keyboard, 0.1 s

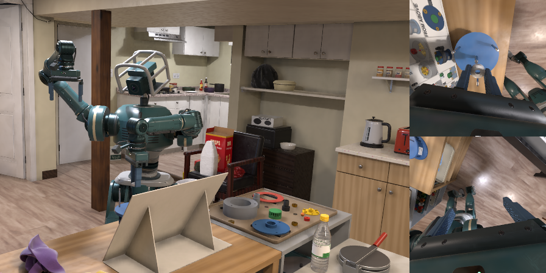R -582 185 1751, 0 100 0, -100 0 0, 110. L -231 451 1461, 0 100 0, -50 0 87, 30. Base. Camera 652, 1 18 98, 100 -5 0

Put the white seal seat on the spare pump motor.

L> f5 x6
